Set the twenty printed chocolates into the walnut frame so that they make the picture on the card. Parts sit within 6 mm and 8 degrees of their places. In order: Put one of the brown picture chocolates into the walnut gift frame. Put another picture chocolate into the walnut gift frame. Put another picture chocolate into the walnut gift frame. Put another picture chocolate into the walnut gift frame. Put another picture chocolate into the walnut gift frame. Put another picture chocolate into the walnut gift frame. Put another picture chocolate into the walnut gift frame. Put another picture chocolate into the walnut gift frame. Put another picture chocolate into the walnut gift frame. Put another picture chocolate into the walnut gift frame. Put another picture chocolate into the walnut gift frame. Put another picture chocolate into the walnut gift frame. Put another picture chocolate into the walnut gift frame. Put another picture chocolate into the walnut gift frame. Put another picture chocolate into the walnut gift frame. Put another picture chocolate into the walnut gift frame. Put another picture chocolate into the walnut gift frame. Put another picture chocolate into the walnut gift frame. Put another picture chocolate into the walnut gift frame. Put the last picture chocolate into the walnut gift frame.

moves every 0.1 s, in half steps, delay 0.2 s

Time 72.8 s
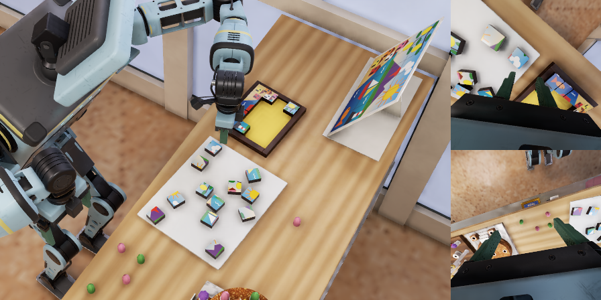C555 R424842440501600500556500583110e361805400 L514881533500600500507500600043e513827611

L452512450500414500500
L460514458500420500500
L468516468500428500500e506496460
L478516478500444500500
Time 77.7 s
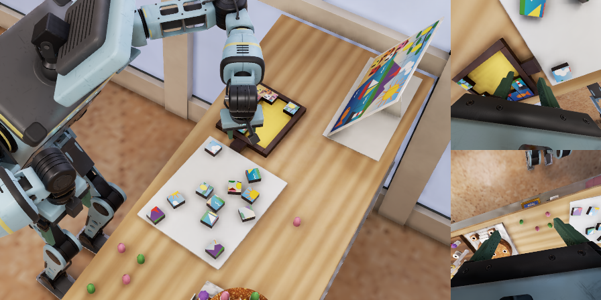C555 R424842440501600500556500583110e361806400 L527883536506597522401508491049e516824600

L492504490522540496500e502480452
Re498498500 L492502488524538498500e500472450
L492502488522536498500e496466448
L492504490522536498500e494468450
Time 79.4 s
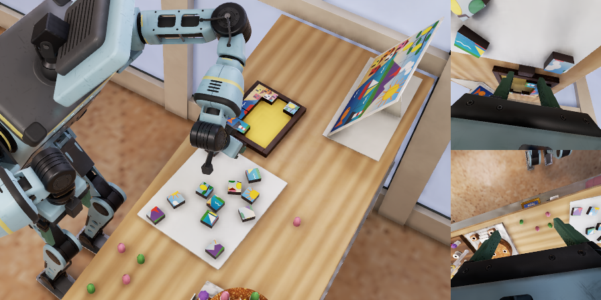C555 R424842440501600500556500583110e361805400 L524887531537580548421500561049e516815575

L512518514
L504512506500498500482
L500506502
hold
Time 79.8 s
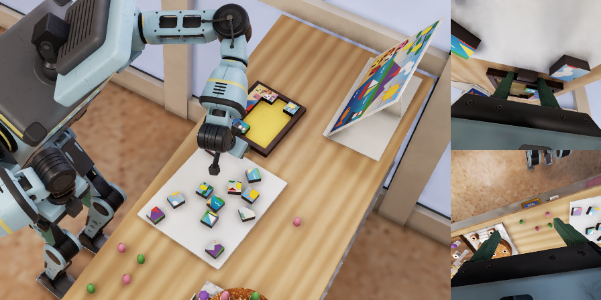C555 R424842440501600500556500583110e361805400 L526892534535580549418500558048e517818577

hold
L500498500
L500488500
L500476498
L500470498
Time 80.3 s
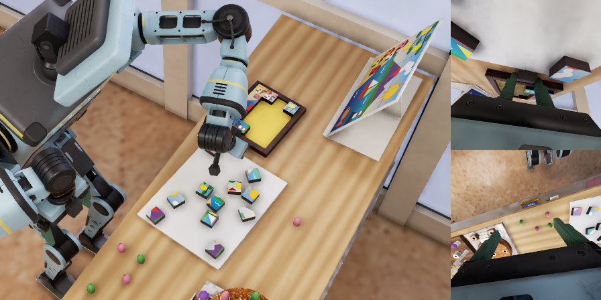C555 R424842440501600500556500583110e361805400 L526892534535580549418500558035e517818578

L498470498498500500500
L496480494490500506500
L492492488482500514500
L488496486474500520500
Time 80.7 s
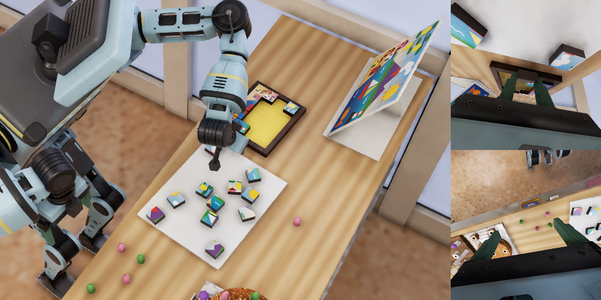C555 R424842440501600500556500583110e361805400 L526886534534581548418500558035e517816579

L486496482470500522500
L484496480468500524500e498502548
L484494480466500524500
L486492480466498524500
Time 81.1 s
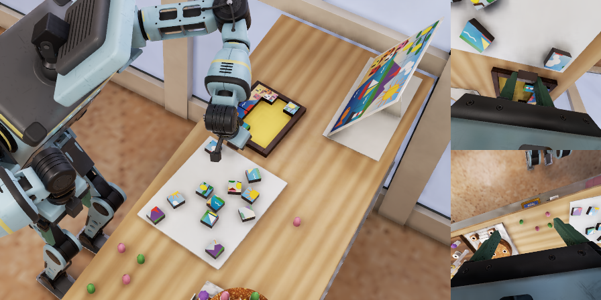C555 R424842440501600500556500583110e361805400 L523885530522593531418500558035e517816587

L486494482468498524500
L488494482472500520500
L488494484476500518500
L488498486478500516500
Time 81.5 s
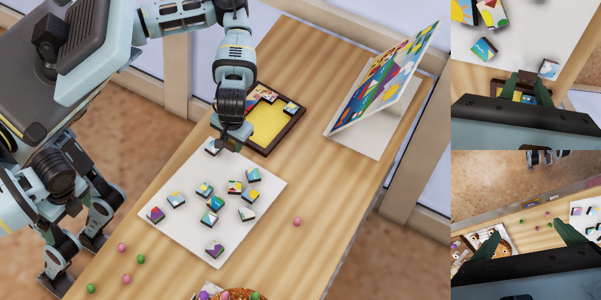C555 R424842440501600500556500583110e361806400 L520883526505600507418500557035e516819598

L488504486476500516500
L488508484474500520500
L486508480470500522500
L484508480466500524500
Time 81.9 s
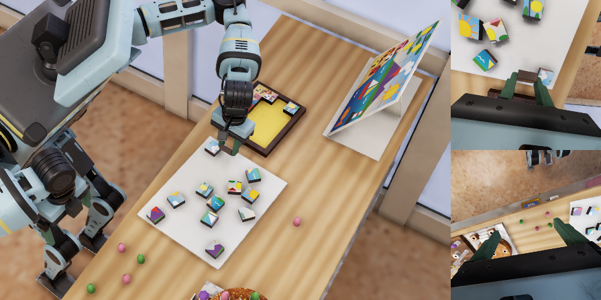C555 R424842440501600500556500583110e361806400 L518883523492599489418500557035e515822605

L484508480466498524500e490522534
L486506480468498524500
L486504480468500522500
L488506482472500520500
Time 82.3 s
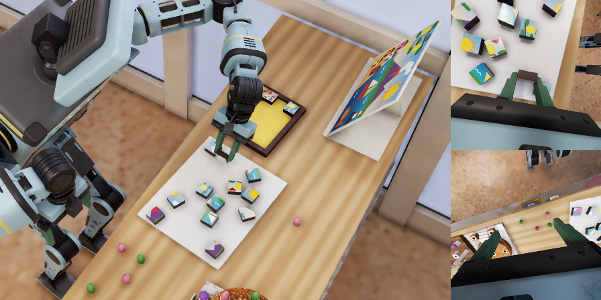C555 R424842440501600500556500583110e361805400 L514885518476591465418500557035e513828612

L490506486476500516500
L494514492486500510500
L498524498
L498520500
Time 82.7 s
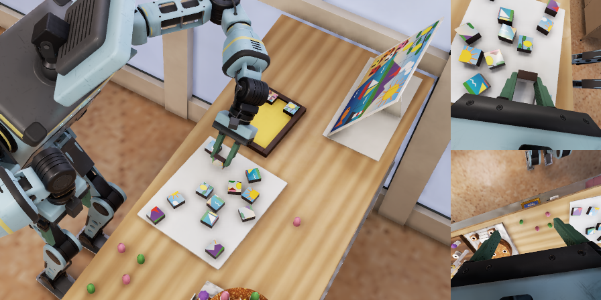C555 R424842440501600500556500583110e361805400 L512886515465578449418501557035e511834616

L500510500500500500500
hold
L500502500500500500519
hold
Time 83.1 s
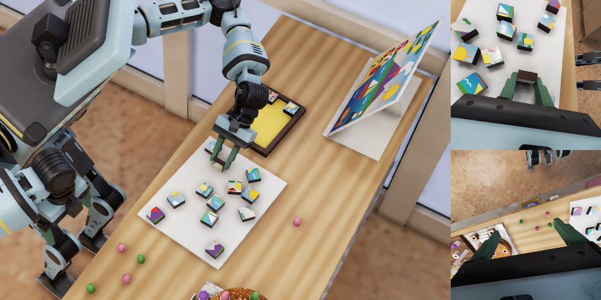C555 R424842440501600500556500583110e361805400 L512890515464578448418500557035e511836617

hold
hold
L500498500502500498500
L500498500512500490500
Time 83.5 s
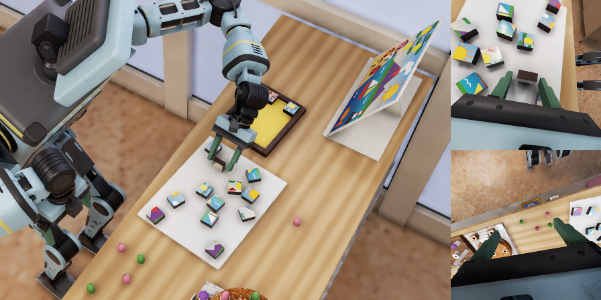C555 R424842440501600500556500583110e361805400 L512890515464578448418500557054e511836617

L498500500526500482500
L498500498534502476500
L500498498538502472500e518458444
L500498500536500474500
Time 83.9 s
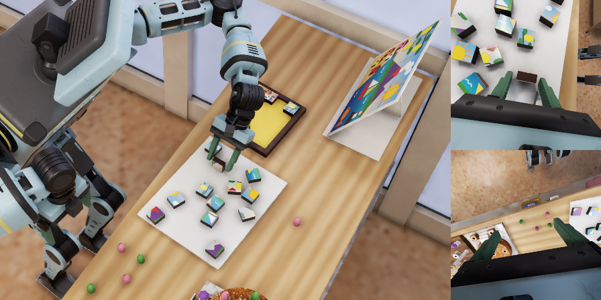C555 R424842440501600500556500583110e361805400 L512890515471586459418500557054e512833614

L500496500534500476500
L500500500532500478500
L498500498530500478500
L498500498532500476500
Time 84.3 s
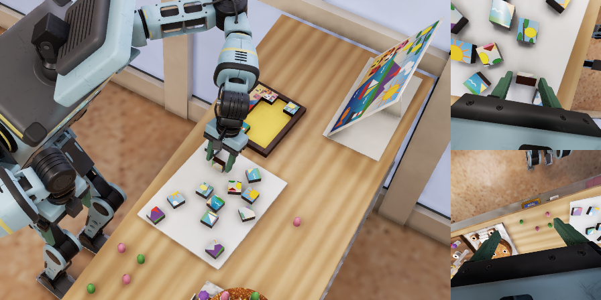C555 R424842440501600500556500583110e361806400 L512889514489598484418500558054e516825601

L498500498536500474500
L498498496536500474500e496466414
L498498496532500476500
L500498498528502478500
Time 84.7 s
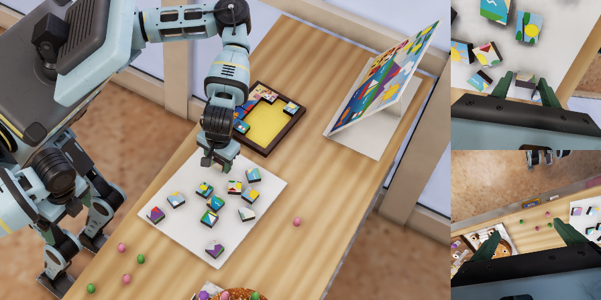C555 R424842440501600500556500583110e361805400 L511889514506599509418500557054e517820586

L500500500530502480500
L500502502534500476500
L500500500536500474500
L500498498534500476500
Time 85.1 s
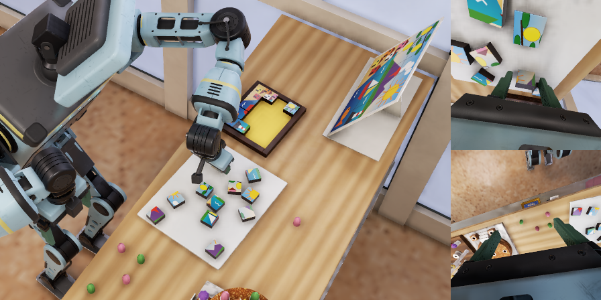C555 R424842440501600500556500583110e361806400 L511889514522592532418500558054e516815570

L498498500530500478500
L498500500516500486500
hold
L502500500500500500500
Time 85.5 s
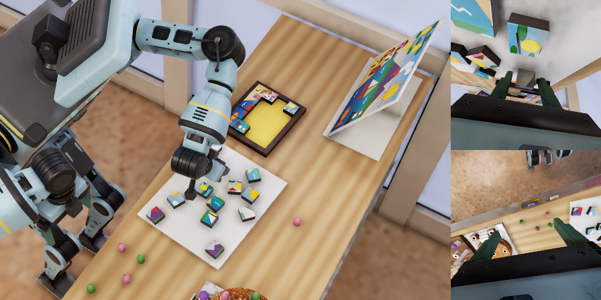C555 R424842440501600500556500583110e361806400 L511889514537577552418500558054e511815553

hold
hold
hold
L500504500502498500494
L500506500504496498477
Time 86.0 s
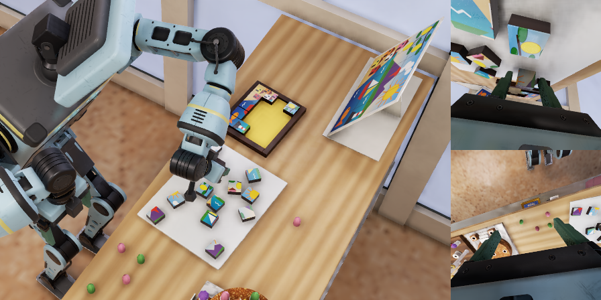C555 R424842440501600500556500583110e361806400 L511889514537577552418500558054e511815552

hold
hold
hold
hold
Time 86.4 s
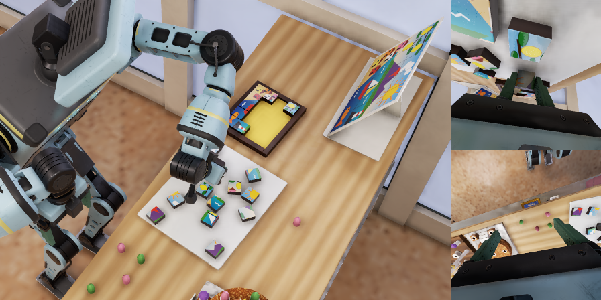C555 R424842440501600500556500583110e361806400 L511890513537575554417500556036e510816551

L500488500e498488502
L500476500498500502500e494470504
L500480500488500508500e502470524
L500494500478500516500
L500500500470500522500
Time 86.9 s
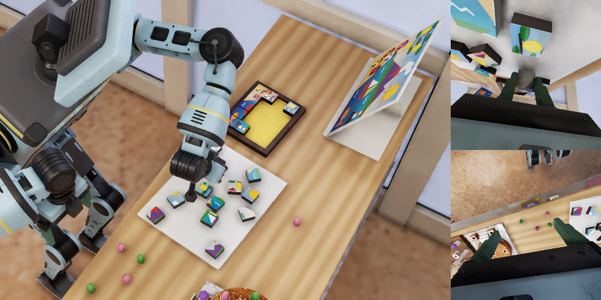C555 R424842440501600500556500583110e361806400 L511887513537576554417500556035e510813551

L500500500464500524500
L500498498460500528500
L500496496460500530500
L498496496462500528500
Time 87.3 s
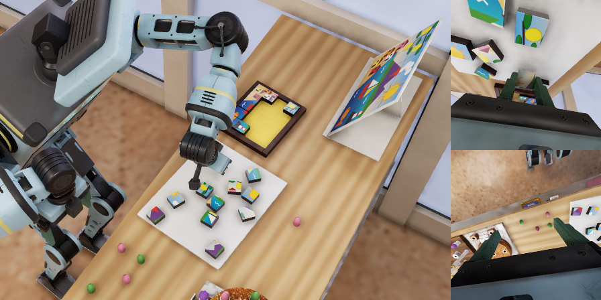C555 R424842440501600500556500583110e361806400 L511886513525590536417500556035e514811564

L498496496462498526500
L500496498466498524500
L500496498470500520500e500516560
L500500498474500518500
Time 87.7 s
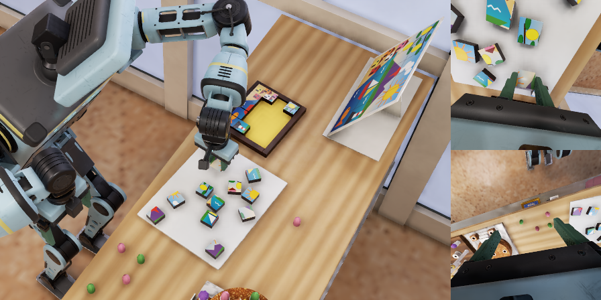C555 R424842440501600500556499583110e361806400 L511885513505600507417500556035e517816584

L498504498472500520500
L498508498468500522500
L500508498464500524500
L498508498462500528500
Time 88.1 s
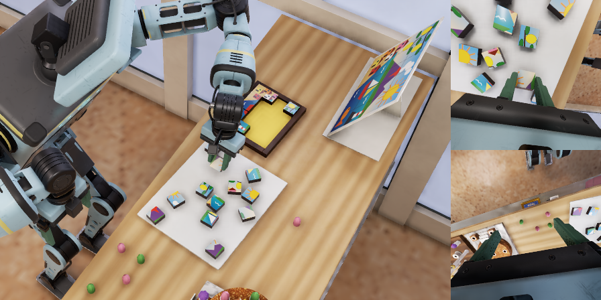C555 R424842440501600500556499583110e361806400 L511885512490598485417500556035e516821596

L498508498460500530500
L500506498460500528500
L502504498462500526500
L502502498466500524500
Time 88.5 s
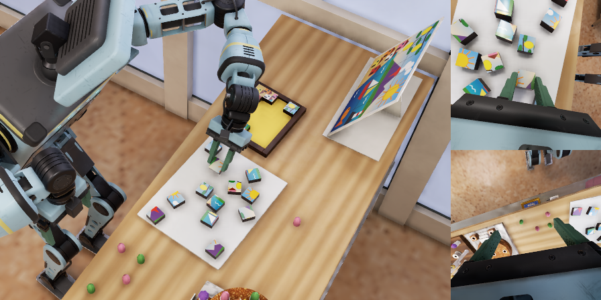C555 R424842440501600500556500583110e361806400 L510887512472587459417500556035e514830610

L502504500472498520500
L500512500
L500518500496500504500
L498514498
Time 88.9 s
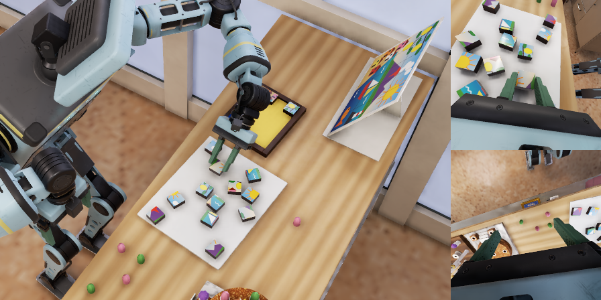C555 R424842440501600500556500583110e361806400 L511888511459567439417500556035e511839618

L500508500500500500500
Le502494496
L500506500502500500513
hold
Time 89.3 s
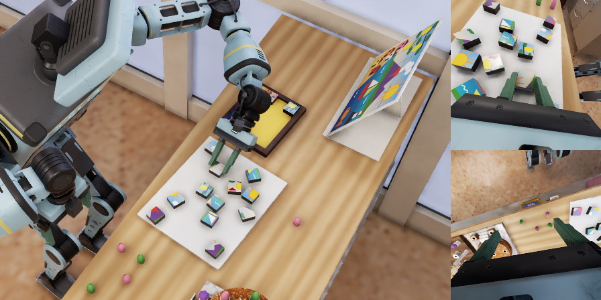C555 R424842440501600500556500583110e361805400 L511890511457565437417500556035e510840618

hold
hold
L500496502
L504488508
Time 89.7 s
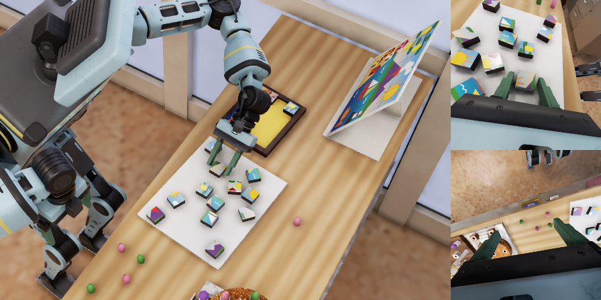C555 R424842440501600500556500583110e361805400 L511891511457565437417500556048e511840617

L510480514
L512474516
L510476516500498500500
L506484508506490498500
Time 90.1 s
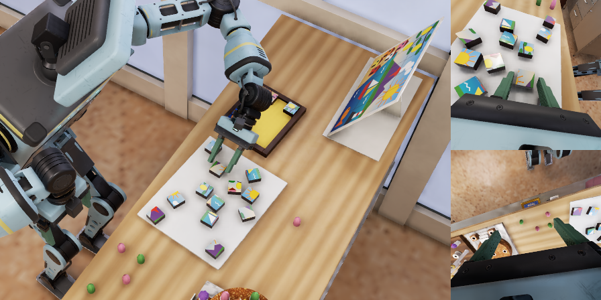C555 R424842440501600500556500583110e361805400 L512889513458566438417500556048e510839619

L502492500514480496500
L500496496518470496500
L498498496520466496500
L498496496522462494500
